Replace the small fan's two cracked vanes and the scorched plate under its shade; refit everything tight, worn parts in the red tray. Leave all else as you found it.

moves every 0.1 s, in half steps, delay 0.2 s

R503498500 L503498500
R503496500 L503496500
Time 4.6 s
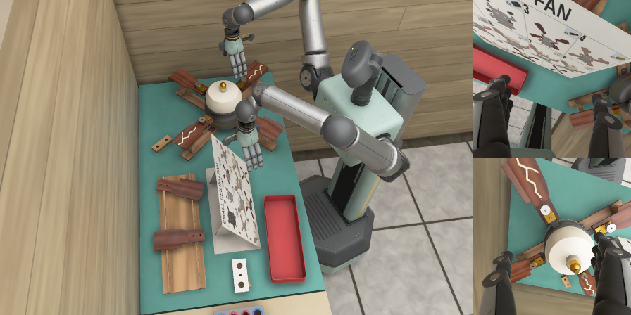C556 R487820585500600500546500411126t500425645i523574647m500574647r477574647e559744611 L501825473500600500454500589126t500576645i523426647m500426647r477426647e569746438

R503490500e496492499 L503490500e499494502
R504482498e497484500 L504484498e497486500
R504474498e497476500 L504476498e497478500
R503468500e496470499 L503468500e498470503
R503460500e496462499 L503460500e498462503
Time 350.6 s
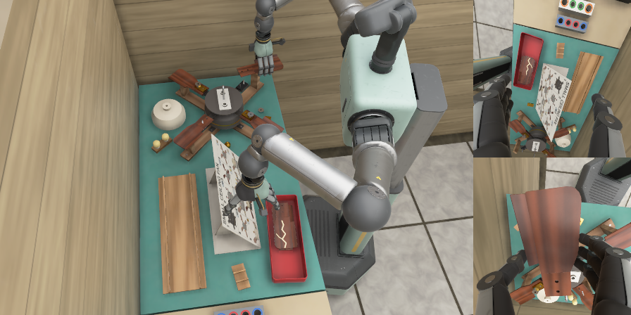C556 R517823586499600502530502405079t500451645i523548647m500548646r477543647e577736624 L504780394500600500404500474126t500576645i523426647m500426647r477426647e564702352

hold
R506506502500492500500
R509516509500484500500
R513534517500470500500
R518550523500456500500
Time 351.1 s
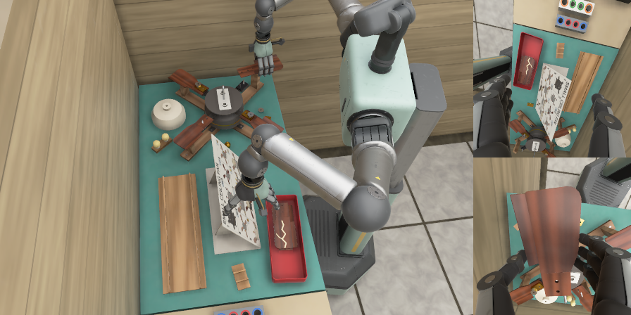C556 R518824587500600502534502406079t500451645i523548647m500548646r477543647e577736624 L504780394500600500404500474126t500576645i523426647m500426647r477426647e564702352

R522568528500446500500
R524576532499442502500
R520570527499452502500
R514558518500466500500
R510540507500482500500
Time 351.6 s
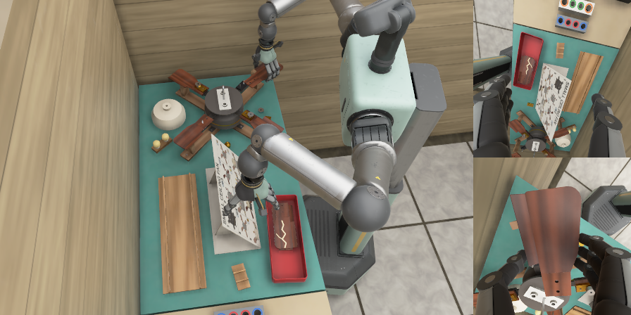C556 R522843595498600501573502432079t500451645i523548647m500548646r477543647e583743626 L504780394500600500404500474126t500576645i523426647m500426647r477426647e564702352

R504524501500492500500
hold
R501500498
hold
hold
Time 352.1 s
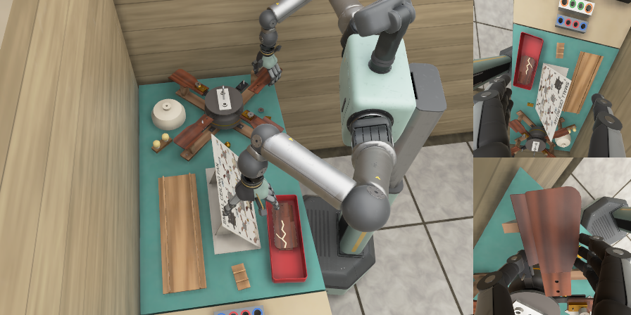C556 R523849596498600501579502439079t500451645i523548647m500548646r477543647e582744626 L504780394500600500404500474126t500576645i523426647m500426647r477426647e564702352

R488500513500502503500
R471502526
R465504532502502501500
R462504532502502501500
R465504532502502501500
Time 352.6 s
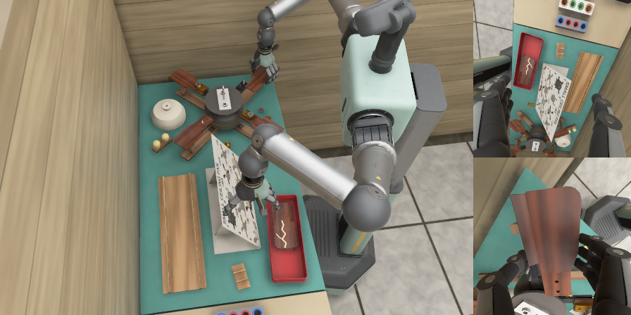C556 R519850599497600501578503438079t500451645i523548647m500548646r477543647e581744625 L504780394500600500404500474126t500576645i523426647m500426647r477426647e564702352

R468504531503502502500
R471504526
R478502521502502501500
R486500512
R496500505
